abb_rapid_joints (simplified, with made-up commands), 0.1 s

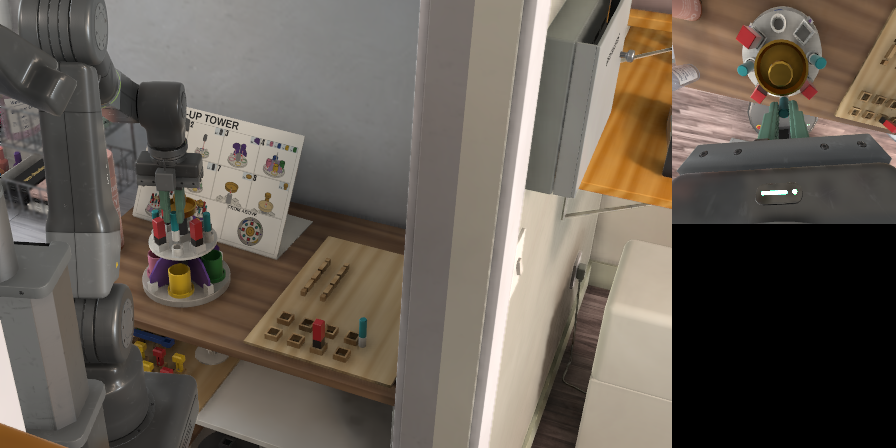R joints -4 20 104 0 56 3, 436 -37 185, 0 0 -100, 3 -100 0, 13. Torso joints 381. Base. Camera -1002 -455 1126, 84 7 -55, 9 -100 1
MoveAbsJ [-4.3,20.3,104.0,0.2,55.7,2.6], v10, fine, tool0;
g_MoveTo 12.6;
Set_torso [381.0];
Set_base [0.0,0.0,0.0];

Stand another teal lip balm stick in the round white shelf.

MoveAbsJ [-4.3,20.6,104.3,0.1,55.2,2.6], v20, fine, tool0;
g_MoveTo 9.4;
